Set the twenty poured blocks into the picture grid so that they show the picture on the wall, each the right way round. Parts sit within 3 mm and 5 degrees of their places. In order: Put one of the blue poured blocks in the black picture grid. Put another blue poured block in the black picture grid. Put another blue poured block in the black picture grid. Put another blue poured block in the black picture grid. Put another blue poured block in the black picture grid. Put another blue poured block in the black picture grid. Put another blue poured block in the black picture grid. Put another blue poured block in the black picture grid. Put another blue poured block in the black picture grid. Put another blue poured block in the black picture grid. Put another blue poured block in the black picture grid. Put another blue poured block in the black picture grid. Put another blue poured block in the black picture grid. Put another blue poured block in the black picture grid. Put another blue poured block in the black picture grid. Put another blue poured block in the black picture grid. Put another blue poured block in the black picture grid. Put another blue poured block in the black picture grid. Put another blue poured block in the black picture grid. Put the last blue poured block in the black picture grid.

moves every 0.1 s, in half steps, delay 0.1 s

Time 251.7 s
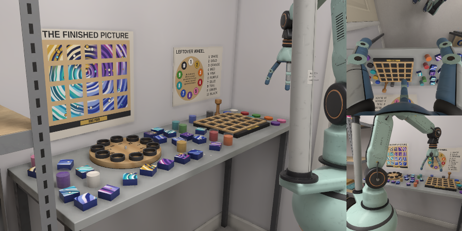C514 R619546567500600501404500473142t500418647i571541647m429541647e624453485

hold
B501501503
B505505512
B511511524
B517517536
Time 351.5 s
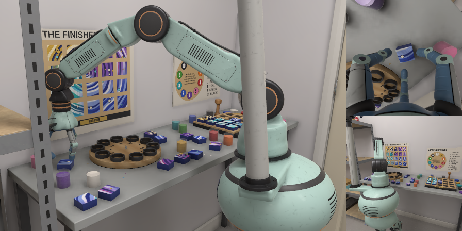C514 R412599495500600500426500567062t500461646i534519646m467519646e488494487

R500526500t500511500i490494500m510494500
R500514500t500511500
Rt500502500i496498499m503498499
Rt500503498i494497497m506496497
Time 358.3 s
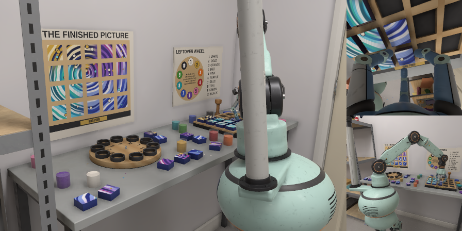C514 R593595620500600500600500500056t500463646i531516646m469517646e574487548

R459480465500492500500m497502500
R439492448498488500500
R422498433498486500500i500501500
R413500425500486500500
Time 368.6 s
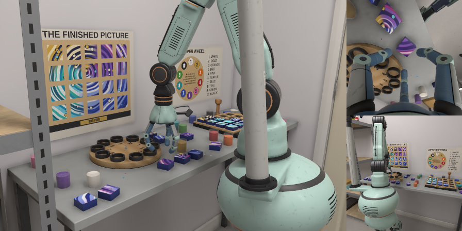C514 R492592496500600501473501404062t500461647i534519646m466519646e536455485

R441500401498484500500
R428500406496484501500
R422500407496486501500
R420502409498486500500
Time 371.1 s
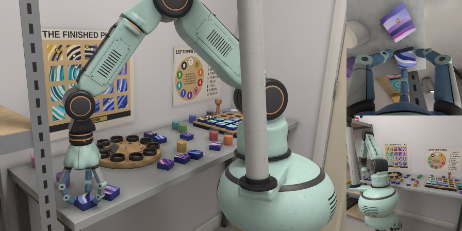C514 R444605438500600500507500400050t500468647i529517647m471517647e499479460

R502502500t500505498i494495497m506496497
hold
Rt500505498
R500498500
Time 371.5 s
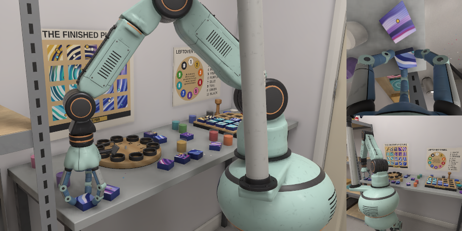C514 R444605438500600500507500400049t500468647i528517647m472516647e499479460

R500484500
R500464502
R508442511500506500500
R517430523500512500500
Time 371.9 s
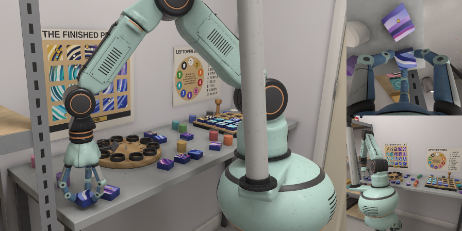C514 R445600438500600500506500400049t500468646i528516647m472516646e503475462

R533446547500524500500
R549472568500534500500
R563490586500540500500
R571496597502544500500
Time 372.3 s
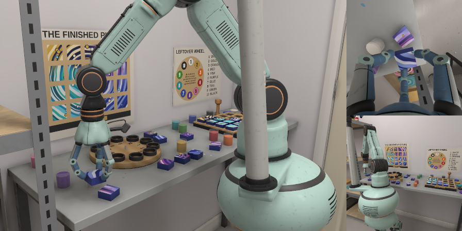C514 R453590450499600499486499401049t500468646i528516647m472516646e514465470

R574498600502546498500
R576500602502546498500
R574500602502546500500
R574500602502546500500
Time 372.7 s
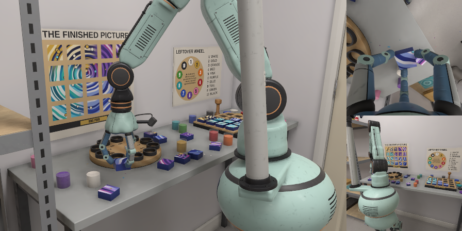C514 R467590469500600500457499410049t500468646i528516647m472516646e522461477

R574500602502546498500
R574500600502546498500
R574500600502546500500
R574500602502546498500
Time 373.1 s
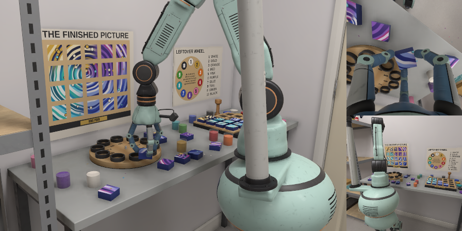C514 R485590494499600499426499433049t500468646i528516647m472516646e535456485

R574500602502546498500
R572500601502546498500
R574500602502546500500
R574500604502546500500
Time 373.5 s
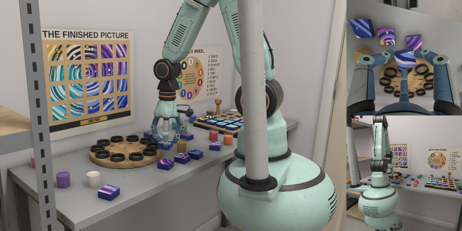C514 R501590516499600499407499462049t500468646i528516647m472516646e541454490

R574500602502546498500
R572500603502546498500m504496498
R572500605502544498500
R572500605502546498500
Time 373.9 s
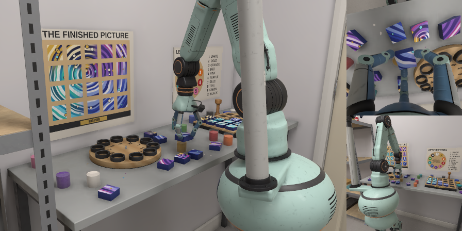C514 R518590538499600499400499496049t500467646i528516646m472516646e544456498

R572502603502546498500
R573502606504546497500
R575500606504546497500
R572500605502544498500i496495498
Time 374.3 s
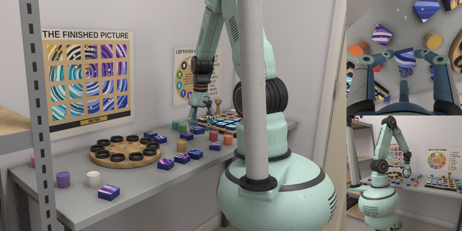C514 R534590560499600499405499530049t500467646i528516646m472515646e547459510

R574502604502546498500
R574502604502546498500
R572500605502546498500
R573502606502546498500
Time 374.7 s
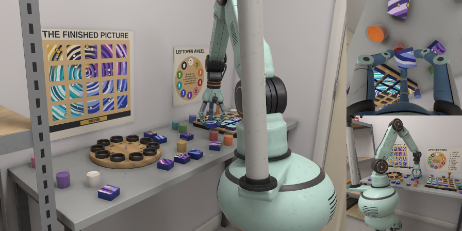C514 R548590579499600500418500557049t500467646i528516646m472515646e551464520

R572502605502544498500
R574502604502546500500
R574502604502546500500
R574502604502544500500
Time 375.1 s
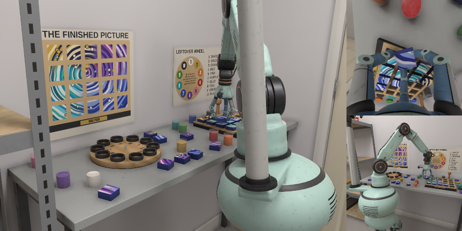C514 R566590604499600500446500584049t500467646i528516646m472515646e561476538

R575500606502546498500
R572500603502546498500
R569502597502544500500
R563504588502540500500
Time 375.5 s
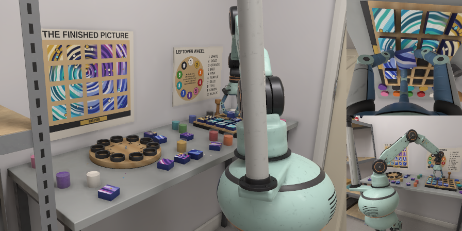C514 R582590627500600499477501597049t500467646i528516646m472515646e570492551

R549512568502532500500
R533522545502522500500
R517528523502512500500
R506526509
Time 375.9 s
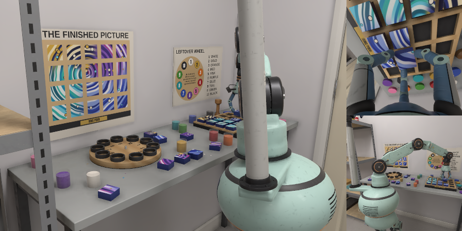C514 R592592639500600499497501600049t500467646i528516646m472515646e575504558

R500516502
hold
hold
hold
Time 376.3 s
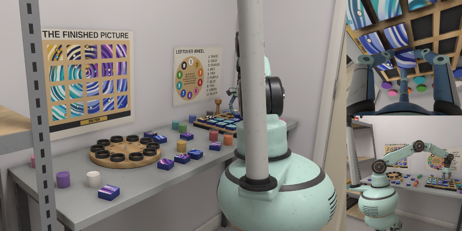C514 R592596640500600500499500600049t500467646i528516646m472515646e576507559

R504502501500502500500t500510497i491493497m509494498
R510504500t500514495i486490495m514491495
R512506500
R510508500498500500500t500514495i486490494
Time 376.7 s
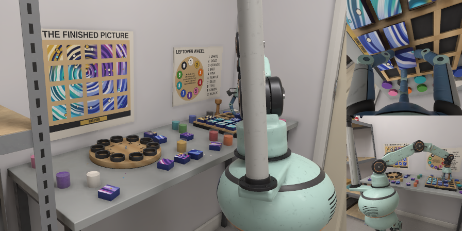C514 R594596640500600500500500600048t500468646i528516646m473515646e577507559

R504510501
R500512500
R500512500
R500512498t500510497i489492497m510493497
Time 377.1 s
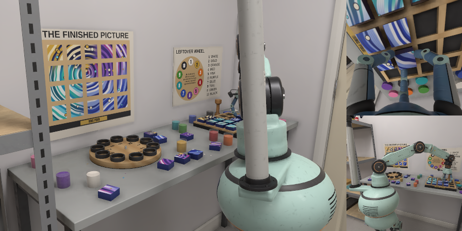C514 R595598640500600499500501600047t500468646i528516646m473515646e577509560

R500510500t500504499i496497499m503498499
R500506500t500499500i501500500m499501500
Rt500497500i502501500m497501500
Ri502501500m498501500
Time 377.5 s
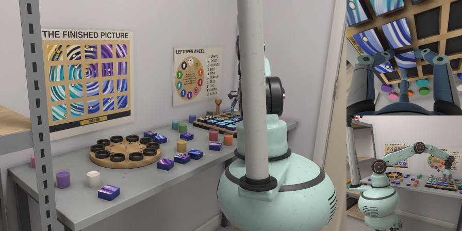C514 R595600640500600499500501600051t500466646i529516646m471516646e577510560

hold
hold
R500484500m499501500
R498462498t500497500i503502500m497502500
R490436490
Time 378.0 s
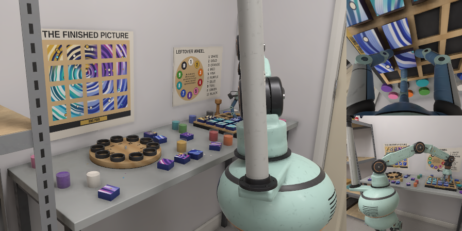C514 R595598640500600499500501600054t500465646i530517646m469517646e577508559

R481422477500498500500t500497500i503502500m497502500
R463434454500494500500
R445462433500490500500
R429482416498488500500
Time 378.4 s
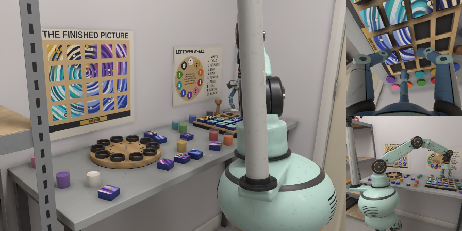C514 R589584633500600500497500600061t500461646i533519646m466519646e571491551

R422494407498488500500
R419498401498488500500
R419498401498488500500
R418498399498488500500
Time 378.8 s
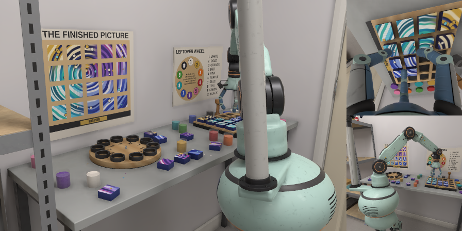C514 R572583612500600500488500599062t500461646i534519646m466519646e561475537

R418500399498488500500
R419500401498486502500
R419500403498486502500
R419498401498488500500
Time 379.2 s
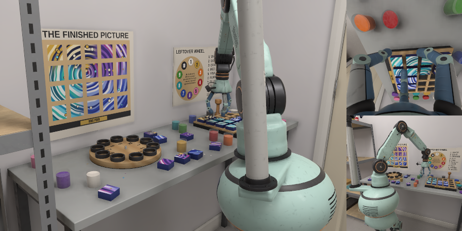C514 R554583591500600500478500598062t500461646i534519646m466519646e553464522

R419498403498488500500
R419500401498488500500
R419500403498488500500
R419500403498488500500
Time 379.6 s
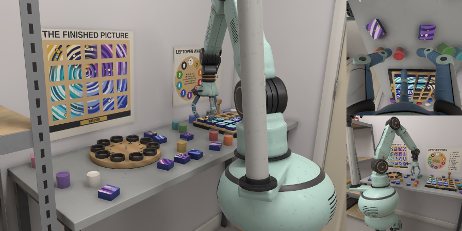C514 R536583569500600500469500595062t500461646i534519646m466519646e547458508

R419500403498486502500
R419500401498486502500
R419500401498488500500
R419500403498488500500
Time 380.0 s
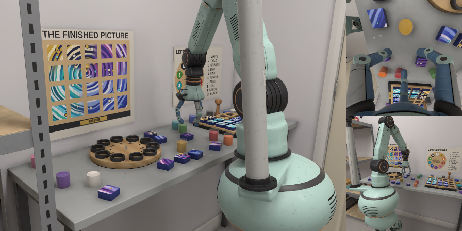C514 R518583548500600500460500592062t500461646i534519646m466519646e545455496

R417498406498488502500
R417500406498488502500
R417500404498488500500
R417500402498488500500
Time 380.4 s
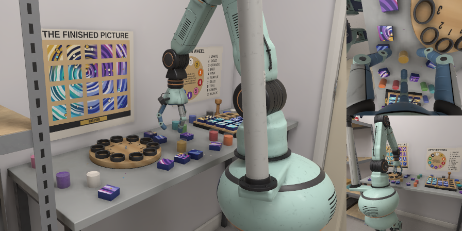C514 R501583527500600501452499588062t500461646i534519646m466519646e542454489

R415500402498486502500
R415500404498486502500
R417500404498488500500
R415500402498488500500
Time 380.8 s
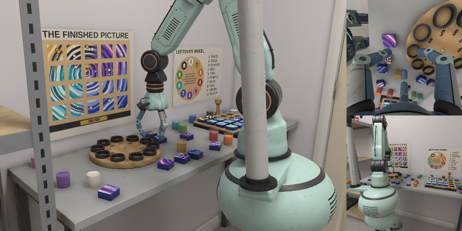C514 R483583505500600501443499582062t500461646i534519646m466519646e536455486

R415500404496488503500
R422500411496488503500
R433500425498490500500
R451502446498492500500
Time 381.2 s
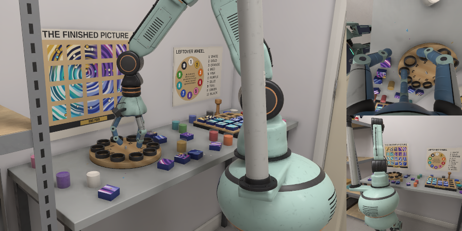C514 R467583485500600501436500577062t500461646i534519646m466519646e526459481

R469502467
R485500485
hold
hold
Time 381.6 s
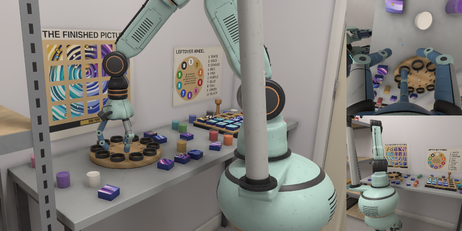C514 R461583479500600500434500575062t500461646i534519646m466519646e523460480

R500500502500498500500
hold
R500500500500500500500
hold
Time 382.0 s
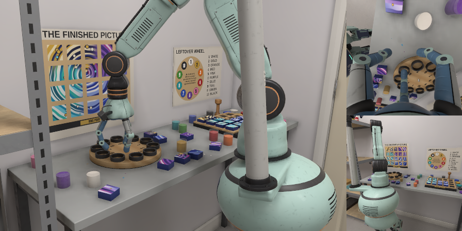C514 R461583479500600500434500575062t500461646i534519646m466519646e523460480

B499497500
B497493500
B494488500
B492483500
B490478500
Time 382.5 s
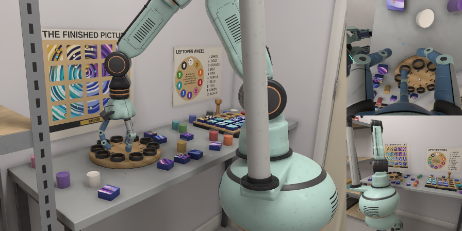C514 R464583481500600500434500575062t500461646i534519646m466519646e528460483

B488474500
B487470500
B486468500
B485466501
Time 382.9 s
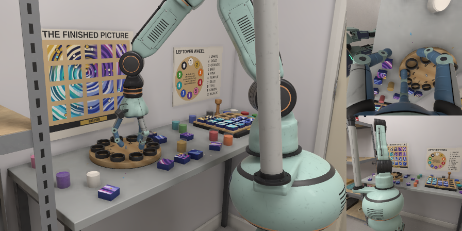C514 R475583488500600500434500575062t500461646i534519646m466519646e539460491

B484464501
B483463500
B483463500
B484464500
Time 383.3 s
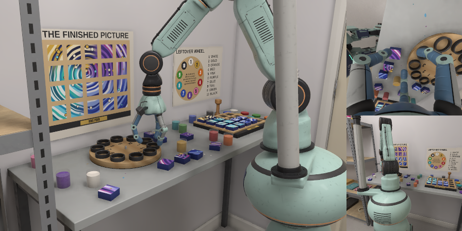C514 R489583498500600500434500575062t500461646i534519646m466519646e553460500

B485465500
B485467500
B486470501
B488473501
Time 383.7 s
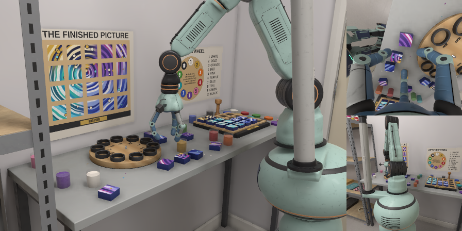C514 R503583507500600500434500575062t500461646i534519646m466519646e567460509

B490477500
B492481500
B494486500
B496491500
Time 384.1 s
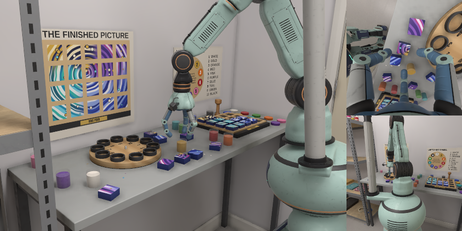C514 R511583513500600500434500575062t500461646i534519646m466519646e574460515

hold
hold
hold
hold
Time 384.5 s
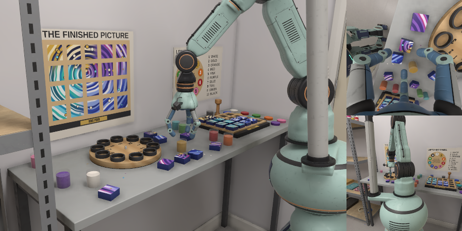C514 R512583514500600500434500575062t500461646i534519646m466519646e575460515

hold
R496518503
R493538503
R491548506
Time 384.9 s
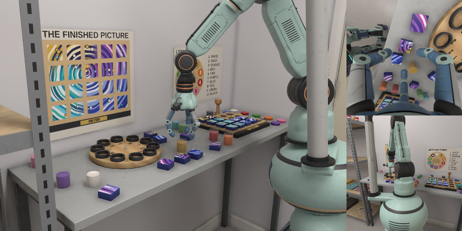C514 R512586514500600500434500575062t500461646i534519646m466519646e572462515

R491542506
R494526503
hold
hold
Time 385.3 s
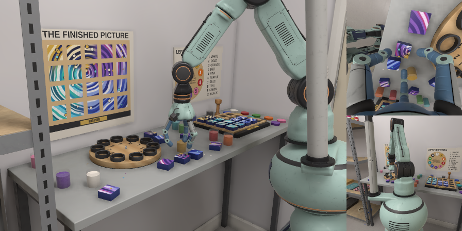C514 R510593515500600500434500575062t500461646i534519646m466519646e567465516

hold
R500500500500502500500
R500504500
R500522500
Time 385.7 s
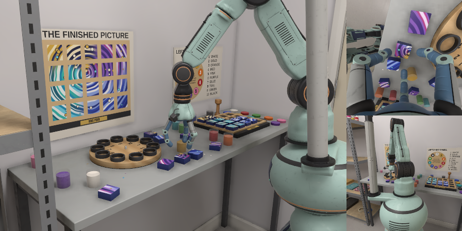C514 R510593515500600500434500575062t500461646i534519646m466519646e567465516

R500542500
R500550500
R500548498t500505500i495497500m505497500
R502532498t500511500i490494500m510494500
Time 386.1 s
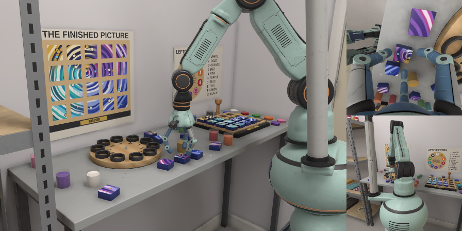C514 R510602515500600500434500575062t500461646i534519646m466519646e560470516

R500514500t500506500i496498500m505498500
Rt500504500i495497499m505497499
R500502500t500504498i493496497m507497497
hold
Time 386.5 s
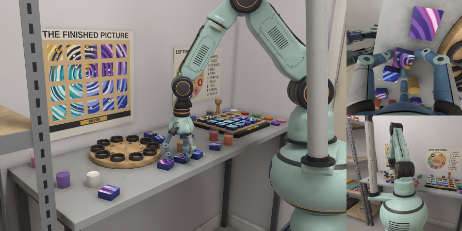C514 R510605515500600500434500575049t500468646i529516646m472516646e559471516

Rt500505499i491495498m508496498
Rt500505499
Rm507497499
R500492500i492496498
R500476500
R503452507500498500500
